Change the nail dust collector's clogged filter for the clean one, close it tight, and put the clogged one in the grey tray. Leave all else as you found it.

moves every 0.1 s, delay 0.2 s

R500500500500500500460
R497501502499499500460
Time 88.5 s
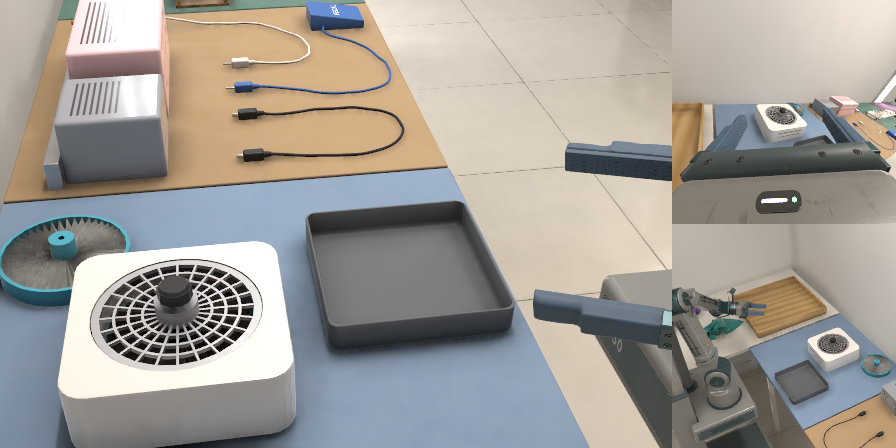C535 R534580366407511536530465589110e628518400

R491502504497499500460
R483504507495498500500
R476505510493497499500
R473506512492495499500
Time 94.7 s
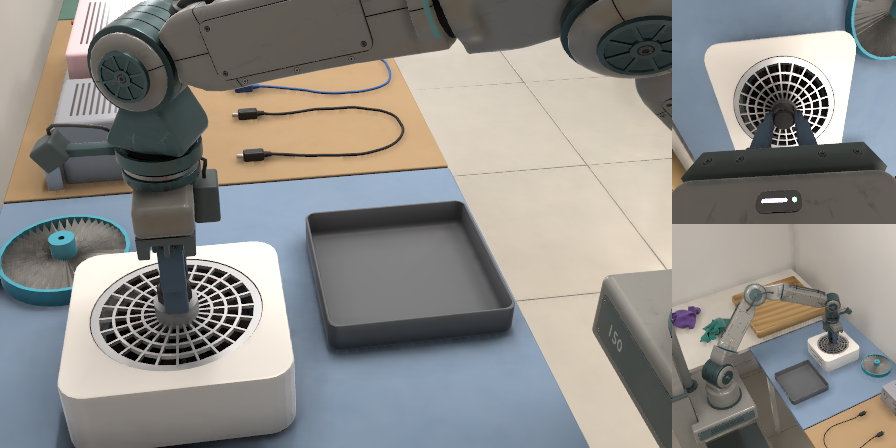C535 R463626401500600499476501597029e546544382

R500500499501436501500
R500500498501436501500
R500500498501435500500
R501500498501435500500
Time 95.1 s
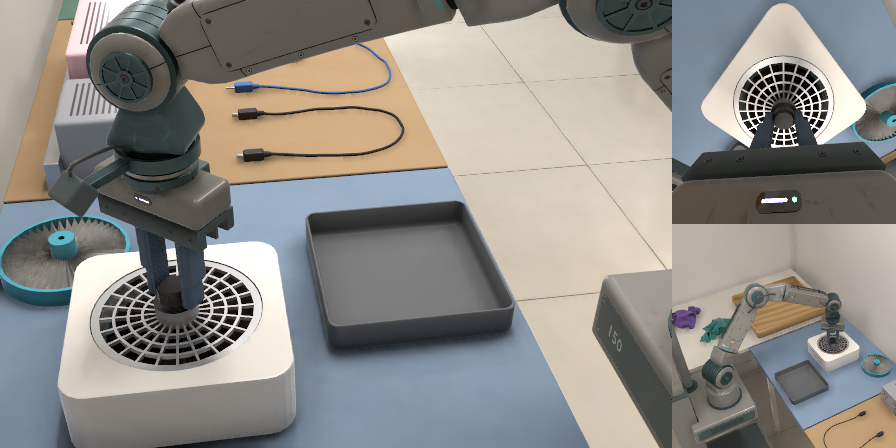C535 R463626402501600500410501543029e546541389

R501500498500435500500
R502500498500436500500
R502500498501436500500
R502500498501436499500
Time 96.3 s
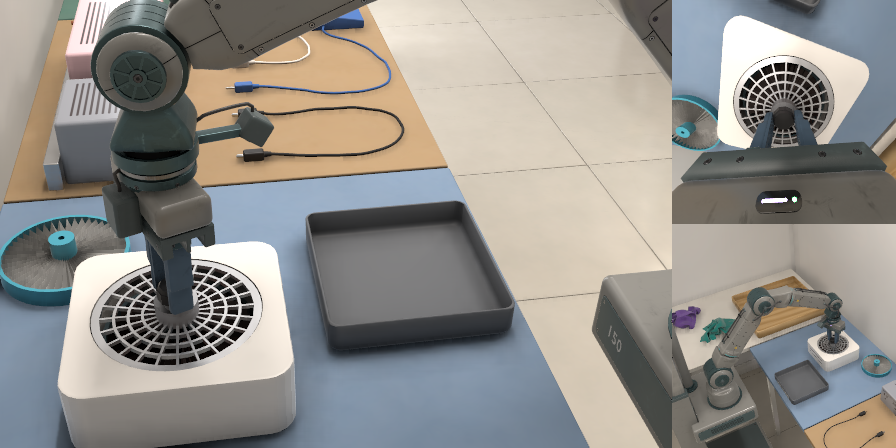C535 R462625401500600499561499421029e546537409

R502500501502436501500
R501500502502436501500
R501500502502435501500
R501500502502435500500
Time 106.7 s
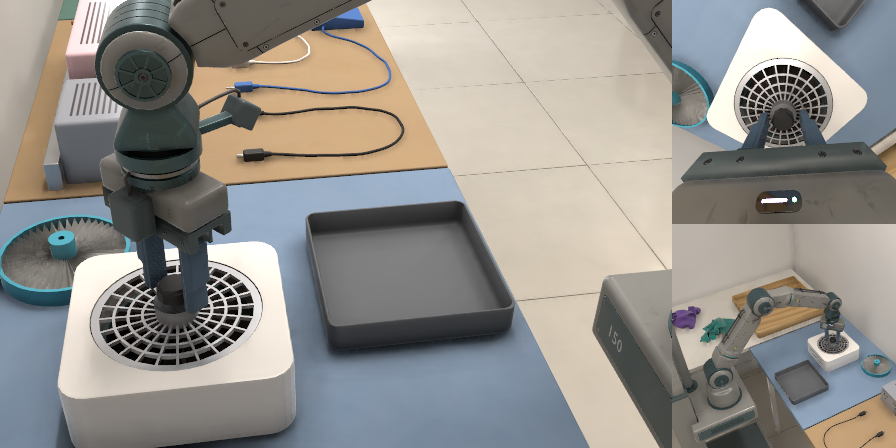C535 R463625401500600500569500427044e546536409

R500500500499565500500
R500500500499564500500
R500500500499564500500
R500500500499564500500e500504481
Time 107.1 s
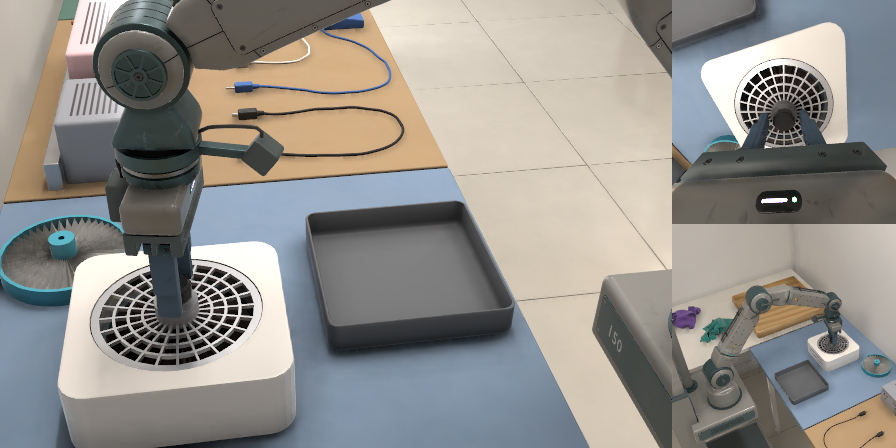C535 R463625401500600500486500401044e547537404

R500500500499565500500
R500500499500565500500
R500500500499565500500
R500500500499564500500
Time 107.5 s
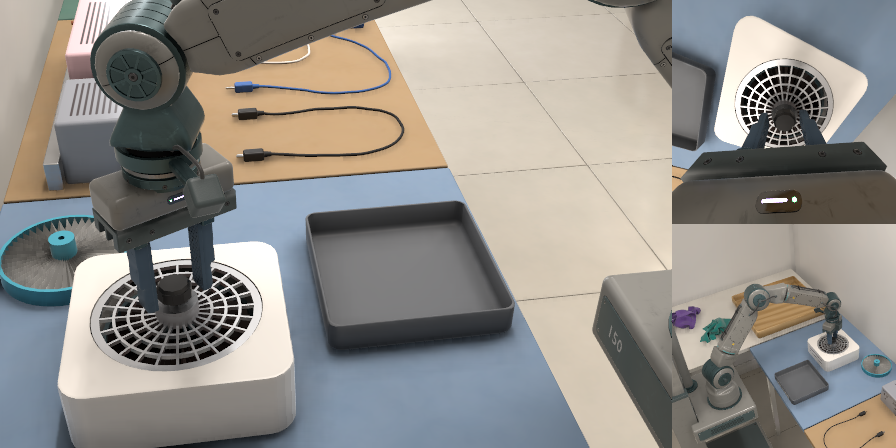C535 R463625401500600500414500449044e547538397

R500500500499564500500
R500500500499565500500
R500500500499565500500
R501500501499565500500
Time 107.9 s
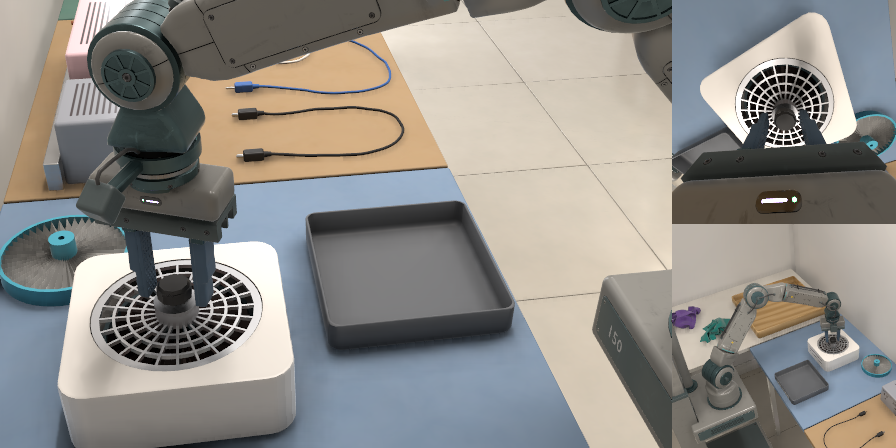C535 R463625401500600500406500535044e547540390

R500501500500564500500
R500500500500563500500
R500500500500544500500
R500500500500521500500
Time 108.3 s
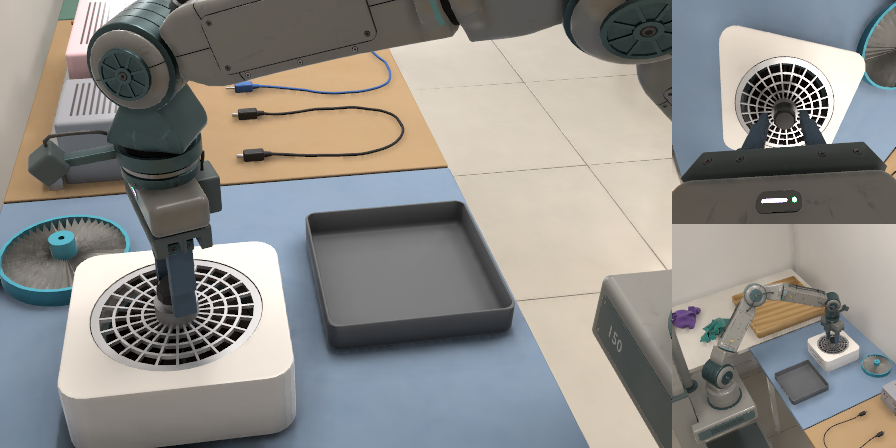C535 R463625401500600500469500595044e547543384

R500500500
hold
hold
R500500501500499500460
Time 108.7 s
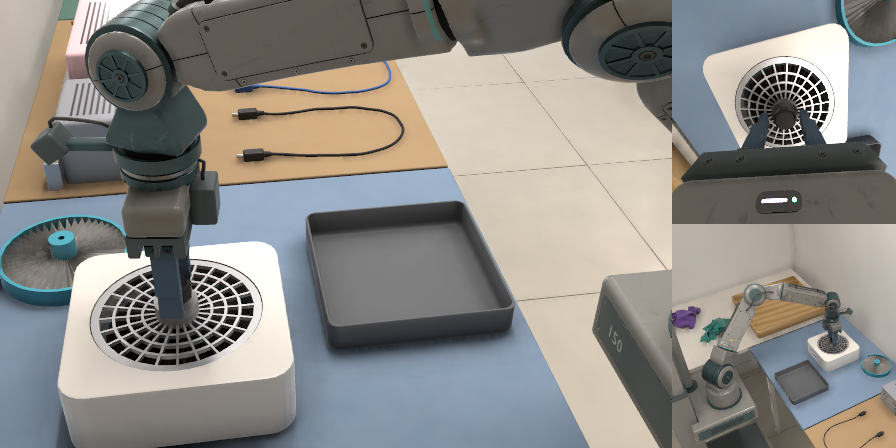C535 R463625401500600500498500600044e546545381

R500500500500500500460
R500500500500500500460
R500500499499500500490
R500500499500490500490
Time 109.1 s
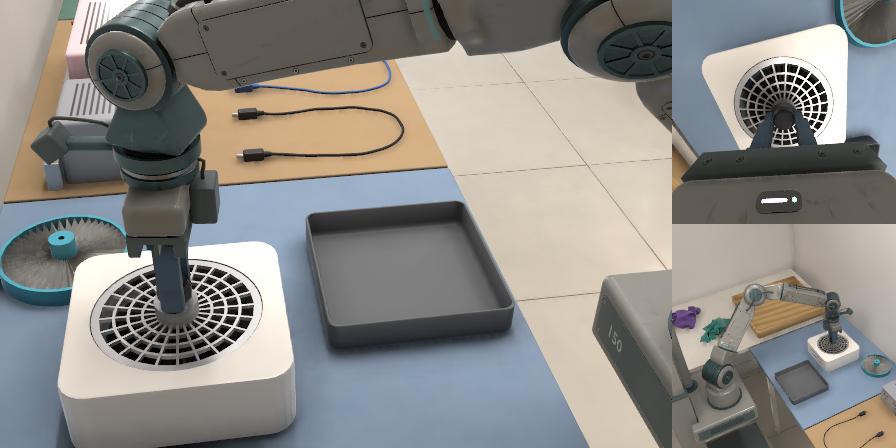C535 R463625401500600500498500600029e546545381

R500499499500468500490
R500499499500447500500
R500499499500436500500
R500499499501434500500
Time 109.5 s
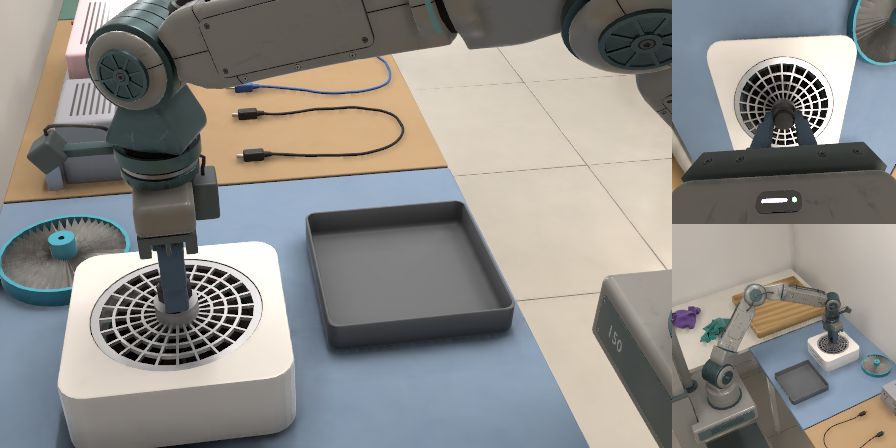C535 R463625401500600500471500596029e546544382

R501499499501435500500e501493514
R501499499501435500500
R501499499501435500500
R501499499501434500500
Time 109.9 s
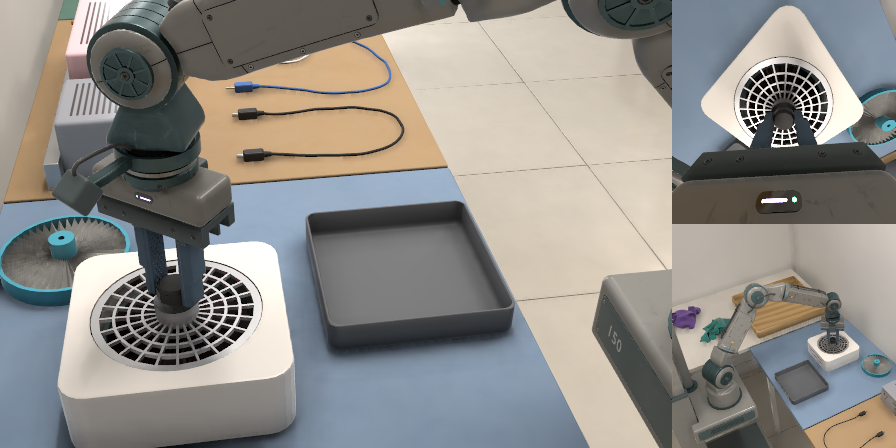C535 R463625401500600500407500538029e547540389

R501499499501434500500
R502499499501434500500
R502499499501435500500
R502499499501435500500
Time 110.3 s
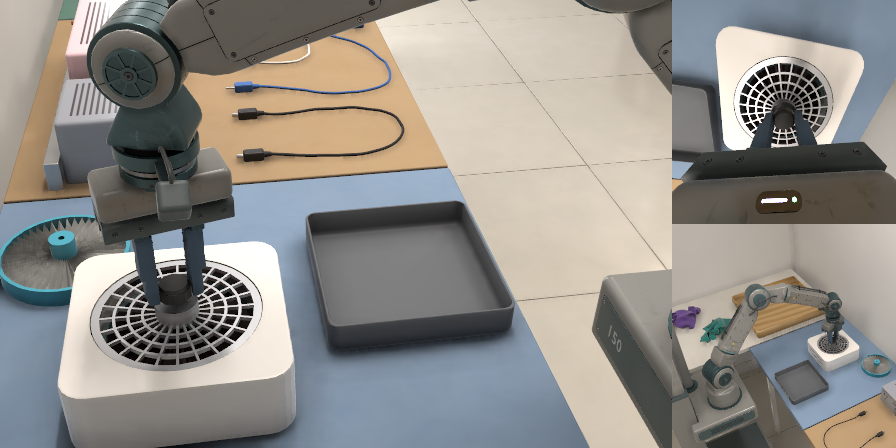C535 R463625401500600500413500451029e546538396

R503499499501435500500
R503499499502434500500
R503499499502434500500
R503499500502435499500
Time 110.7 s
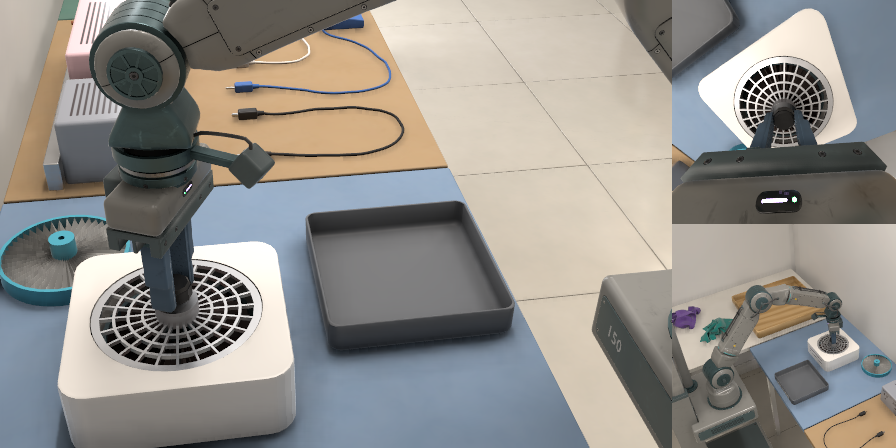C535 R462625401500600499484499401029e546537402

R503499500502435499500
R503499500502435500500
R503499500502435500500
R503499501502435500500
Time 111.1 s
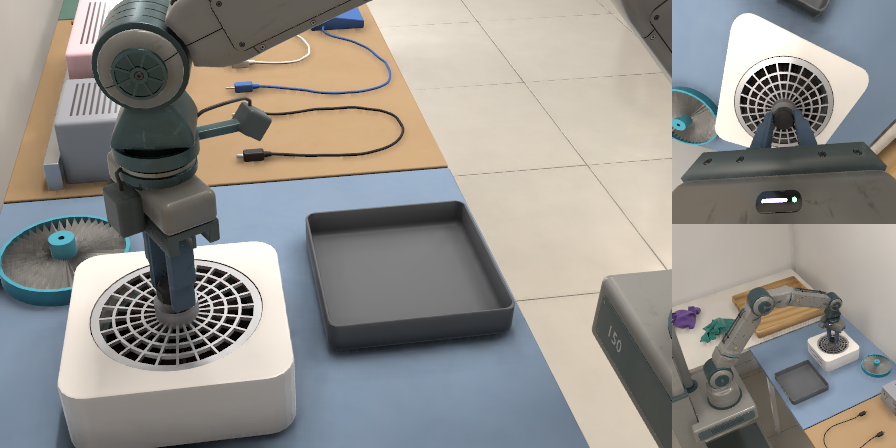C535 R463625401500600499567499426029e546536408

R502498501502434500500
R502498501502434500500
R502497501502435501500
R502496501502435501500
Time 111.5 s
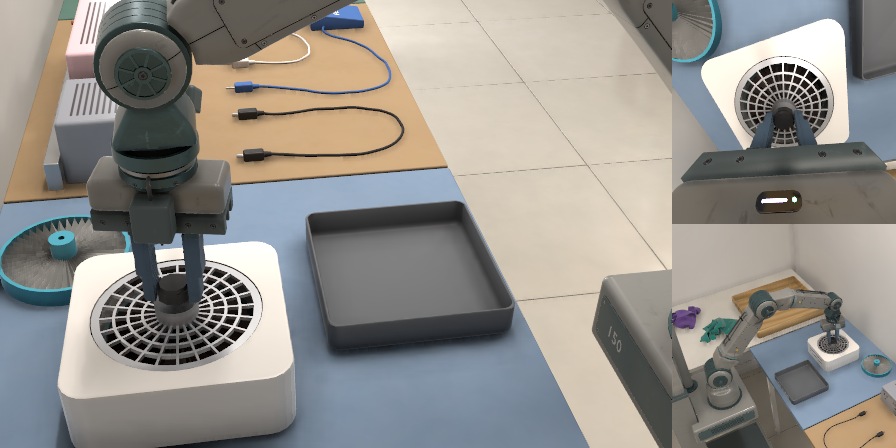C535 R463625401501600499600500507029e545537414

R502495501501435500500
R501495501501435500500
R501495501501435500500e499501511
R501495500501444500500e500501509
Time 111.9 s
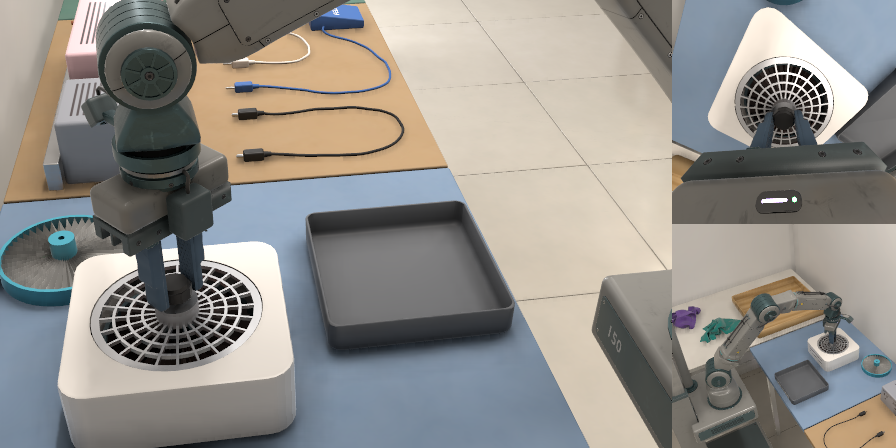C535 R463625401500600499557500582029e545537420

R501495500501467500500
hold
R500501500500499500500
hold
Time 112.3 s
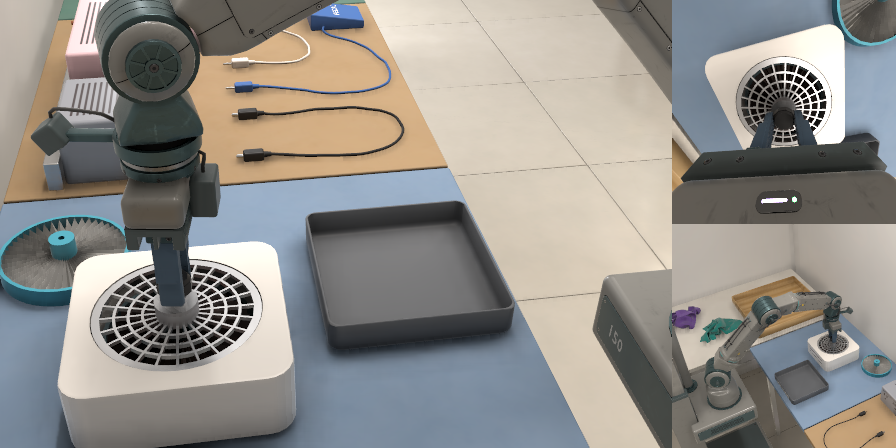C535 R463623401500600500498500600029e544538424

hold
R500494500
R503487500
R516482496
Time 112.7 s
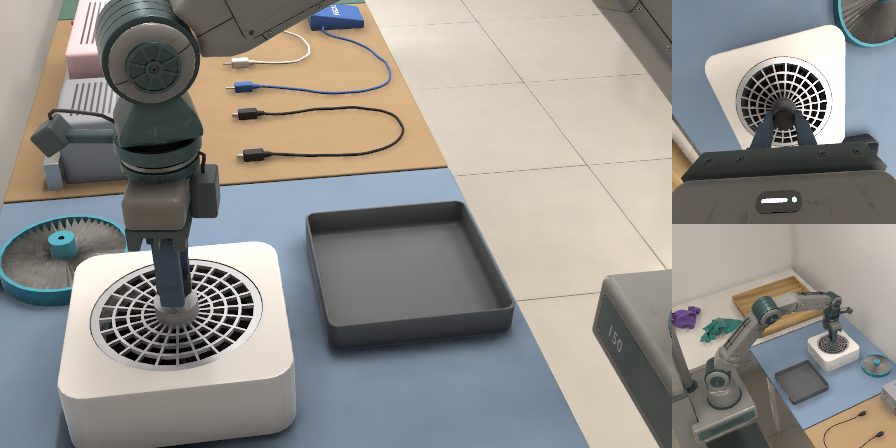C535 R463623401500600500498500600029e544538424

R532484492500501500500
R546489488
R553495486500502500500
R557500484500502499500
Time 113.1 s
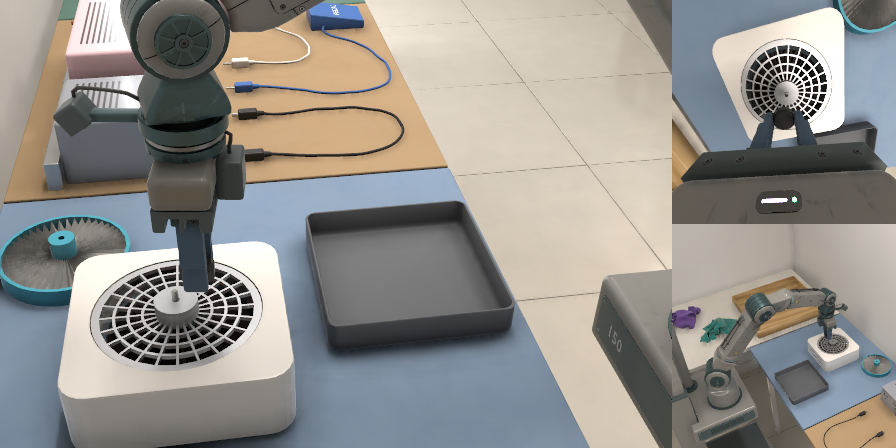C535 R471617399500600500499500600029e550533424

R557502484500502499500
R554511486500502499500
R548522488
R533539491
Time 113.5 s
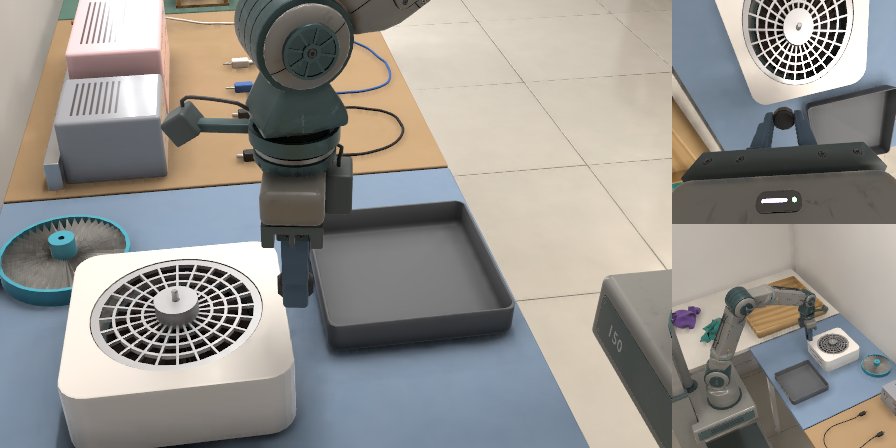C535 R494617393500600500501500600029e568523420

R517550495
R505554498
R501549500
R500536500
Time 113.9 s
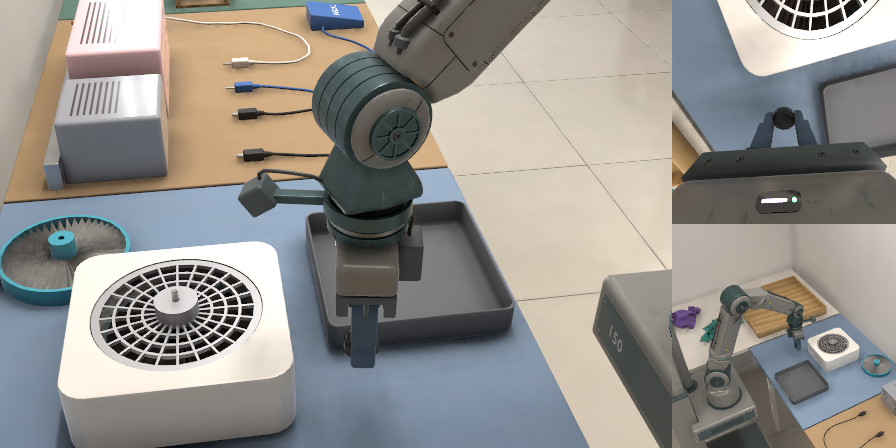C535 R506633390501600500502500600029e572521418

R499524500
R499511500
hold
hold
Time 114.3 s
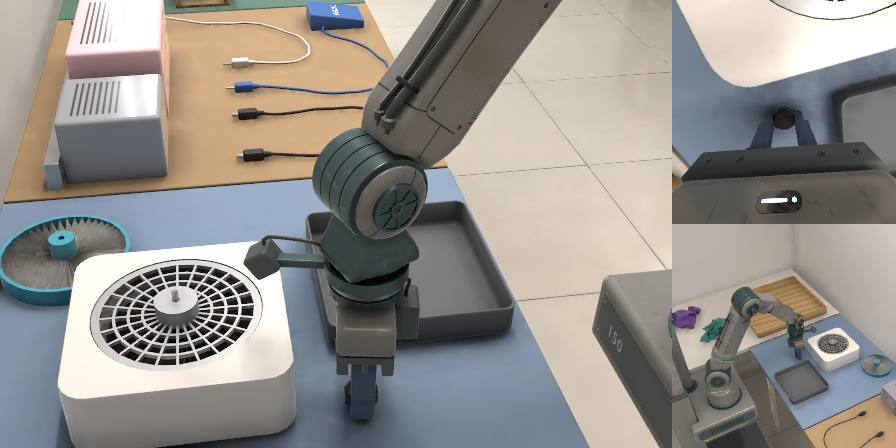C535 R506647390501600500502500600029e562526419

R500502500500501500535
hold
hold
hold
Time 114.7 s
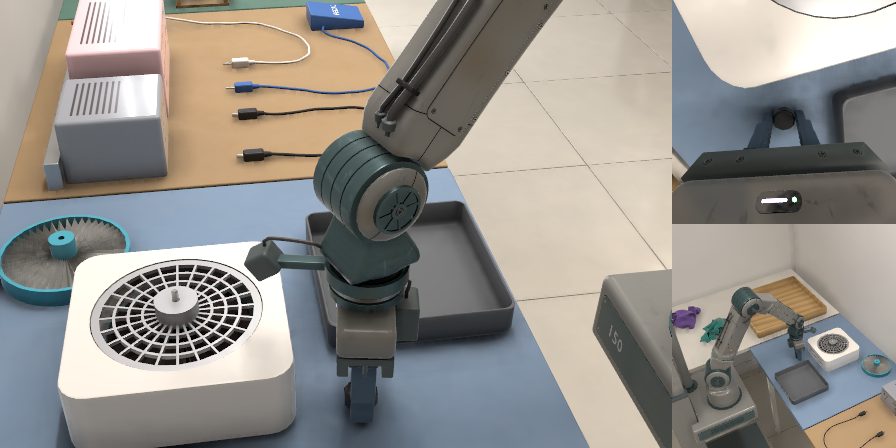C535 R506647390500600500503500600049e561526419

R500497500
R500488500501500502500
R499477501502500504500
R500462501504500507500
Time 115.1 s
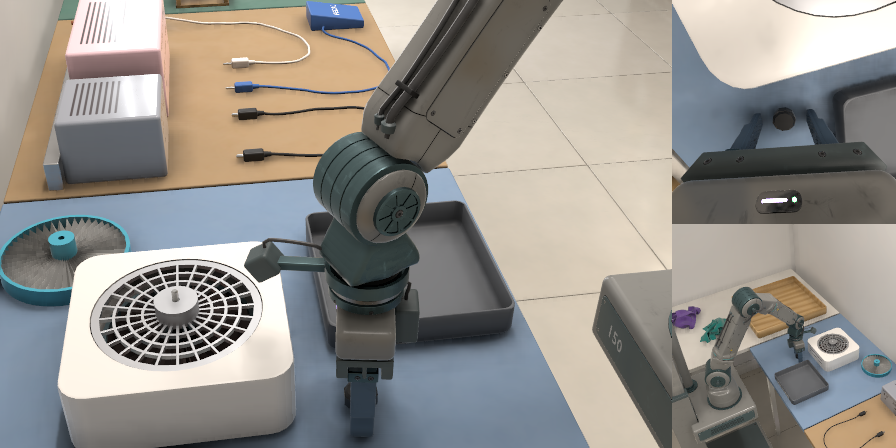C535 R506647390500600500503500600064e561526419

R498451501506500508500
R498443501507500510500
R494443502508501511500
R480453506509503514500
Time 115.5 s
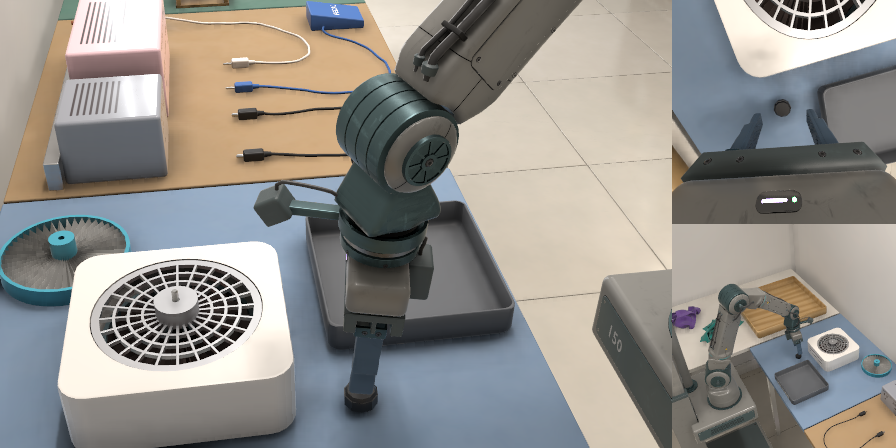C535 R505631390490599506503494600064e573521416

R465466509510505517500
R454481511509508520500
R451491511508510521500
R453497510504511521500
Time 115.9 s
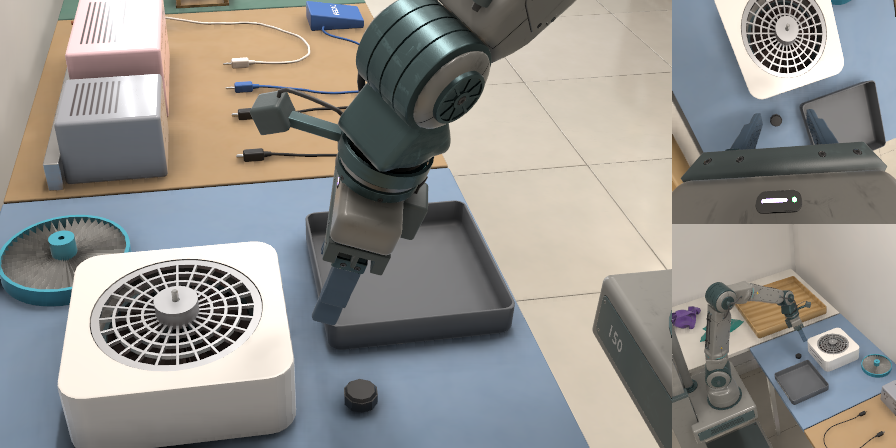C535 R496614393471594520511483598064e585517413

R458499510500511521500
R463499509497511521500
R467499508495511521500
R471502506494509517500
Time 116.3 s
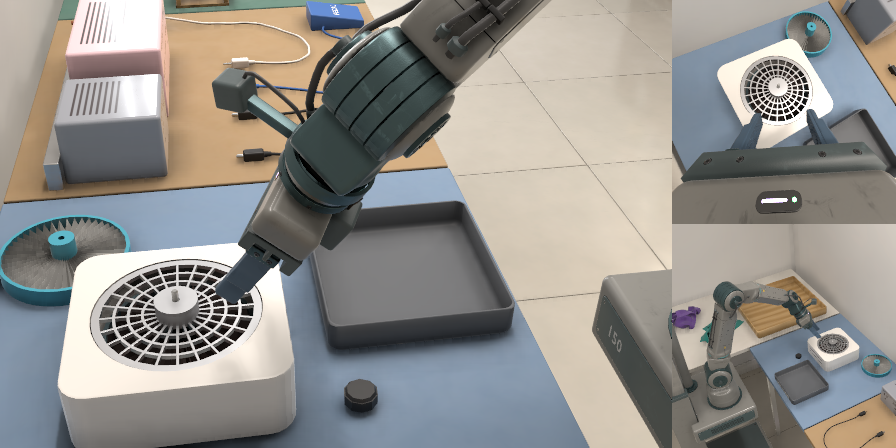C535 R478612397450581530530485594064e577519412

R478503505495506513500
R486505504497503508500
R492507503
R497506501
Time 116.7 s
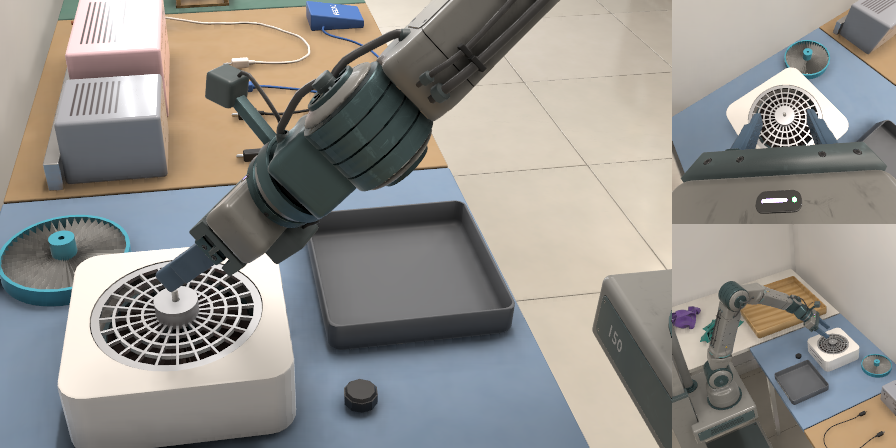C535 R467613399437571531543499590064e572521410

R498504501
hold
hold
hold
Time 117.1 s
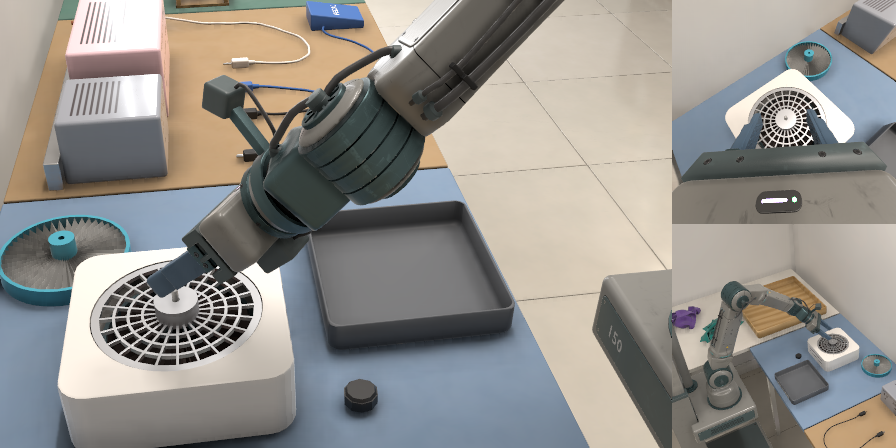C535 R465615400435570531543500590064e570522410

R495508503
R490518505
R488526506
R490526504
R494522503
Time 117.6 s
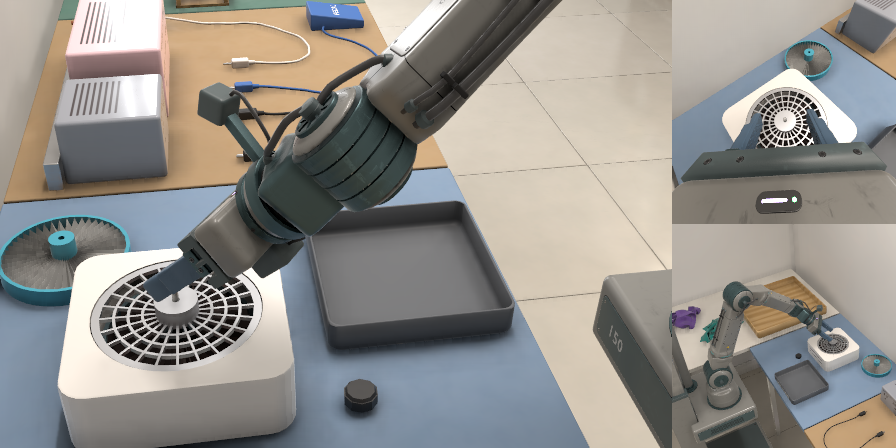C535 R464618401436570531543500590064e567523410

R497517502
R499509501
R500503501
hold
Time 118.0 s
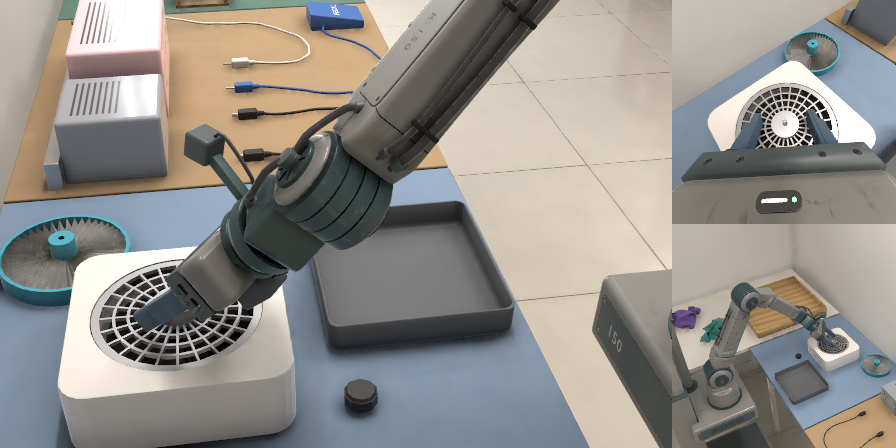C535 R461627402436570531543500590064e560527409

hold
hold
R500500500500500500460
R500500500500500500460
R500500500500500500460
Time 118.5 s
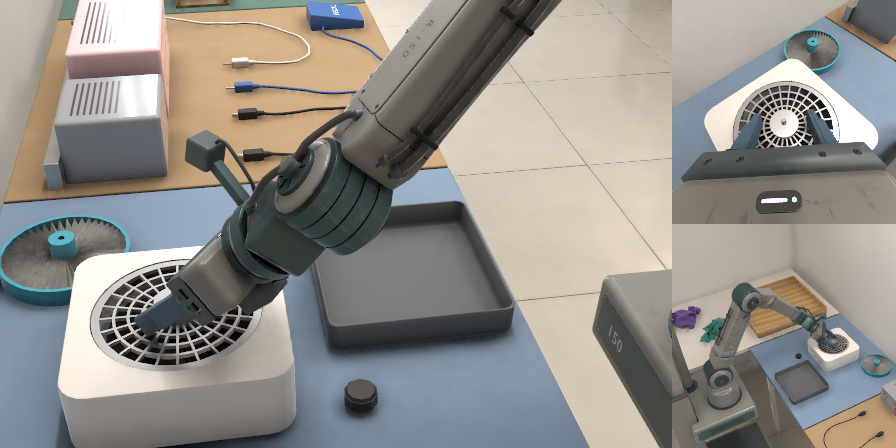C535 R461628402436570531543500590064e559527408

R500500500500500500490
R500497500500500500490
R500491500500500500490
R500482500
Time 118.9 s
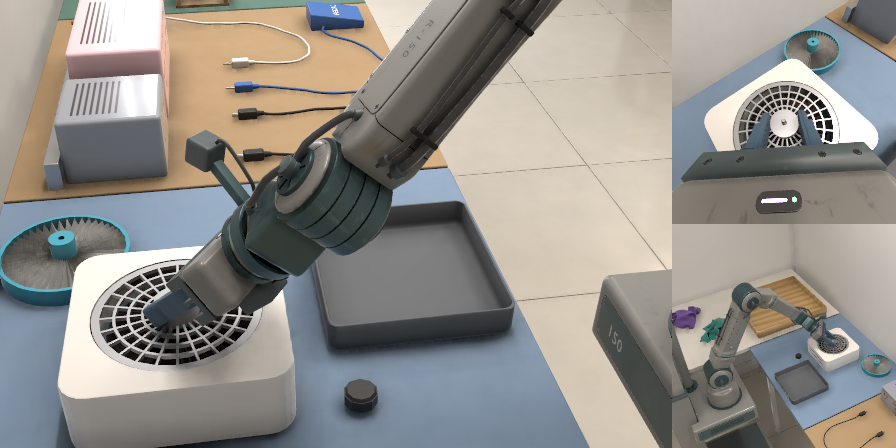C535 R461628402436570531543500590039e559527408

R500474500
R501471510500502501500
R502475528500505500500
R503483546500508500500
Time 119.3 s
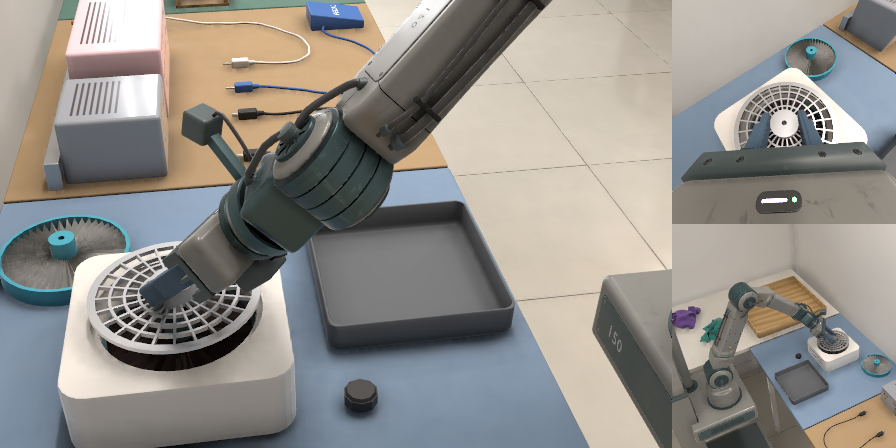C535 R461619403436570531544500590039e564524410

R503492557500510500500
R504498560500510500500
R504499561500510500500
R504499561500511500500
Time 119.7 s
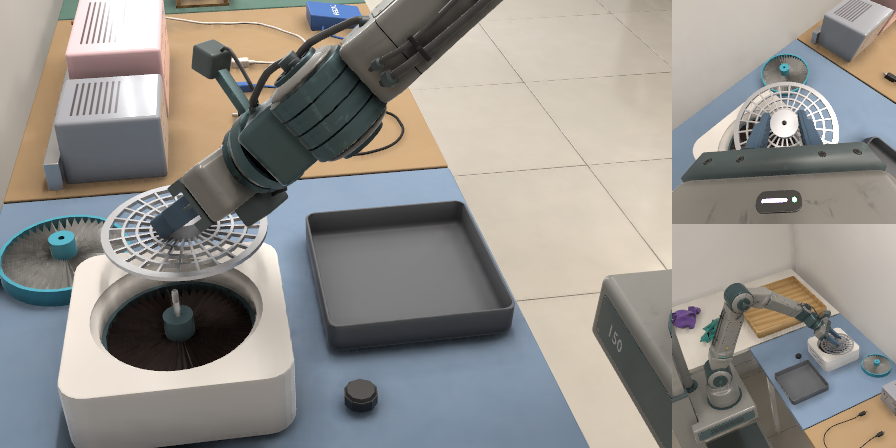C535 R462615421439570538553500585039e568523413

R504500560500511500500
R504507558501510500500
R504517554501509500500
R503532542500507500500
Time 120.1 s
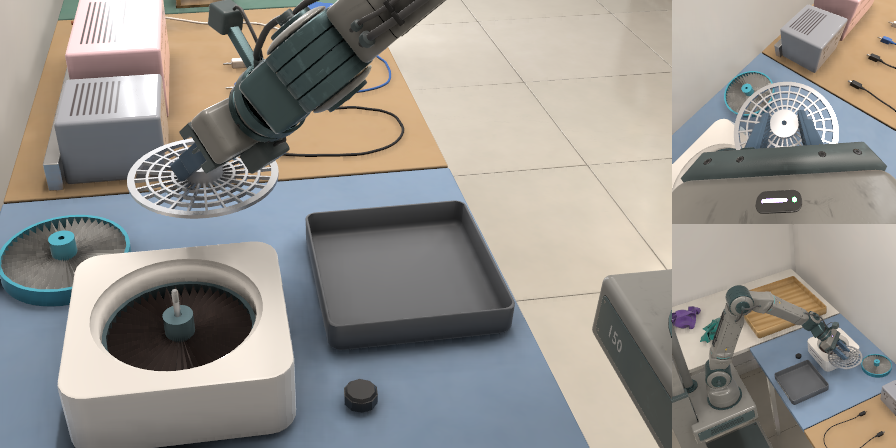C535 R463615445446570546565500576039e568523418

R501546525500505500500
R501553510
R499552502e468520503
R500543500
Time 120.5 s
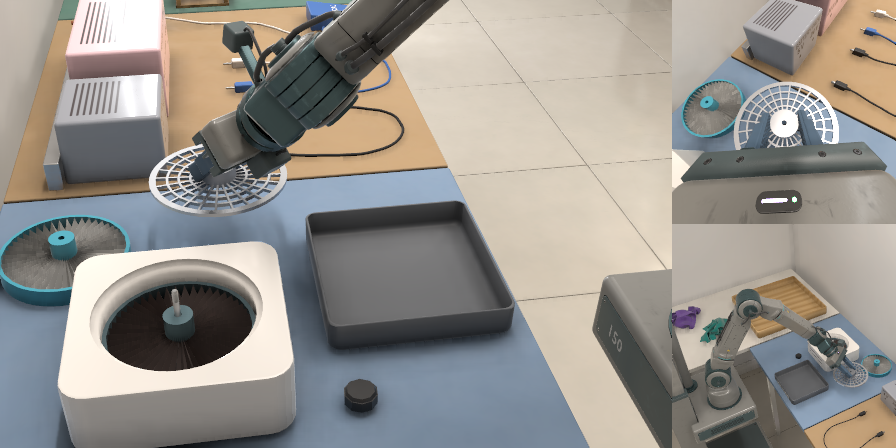C535 R464632460450570551572500570039e556529421

R500530500
R500516499
R501506499
hold
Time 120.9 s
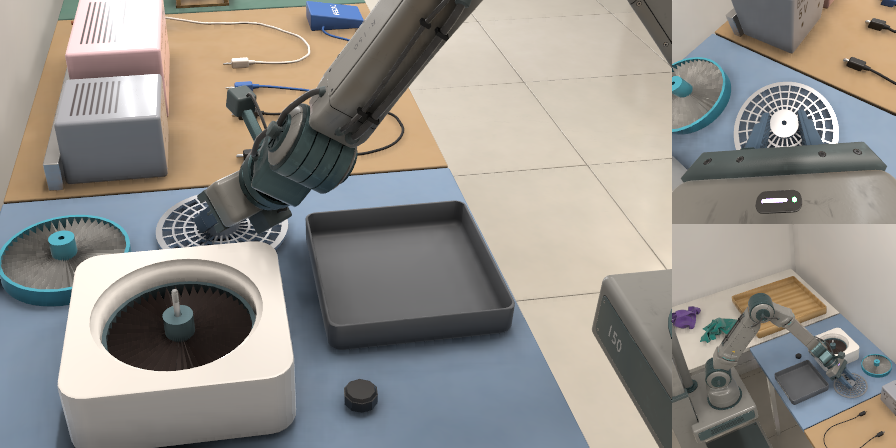C535 R464645460450570551571500570039e549534423

hold
R500502500499500500518
hold
R500502500
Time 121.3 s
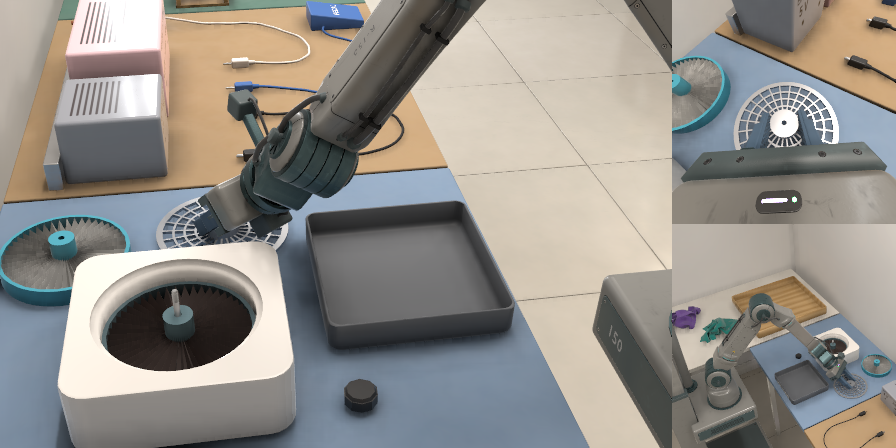C535 R464645460450569552571500570039e548535423

hold
R501499499
R501491499
R502479498
R503464496
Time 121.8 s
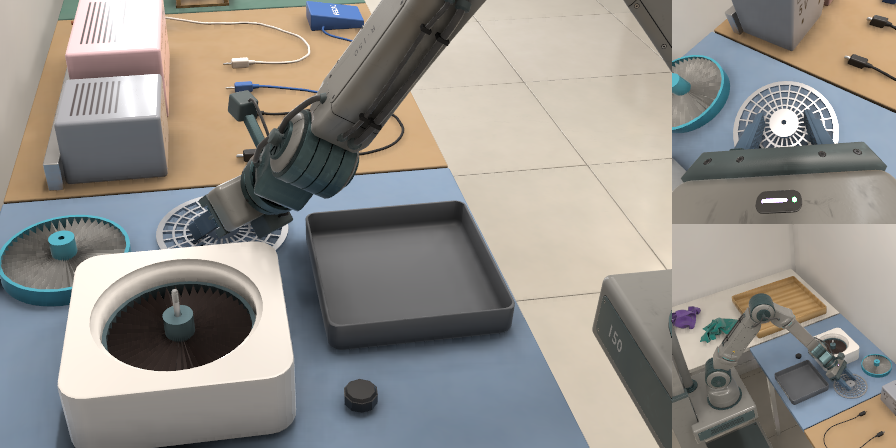C535 R464645460450570551571500570057e548535423

R504454493500499500500
R504450484500497500500
R504454473500494499500
R503466459500491499500
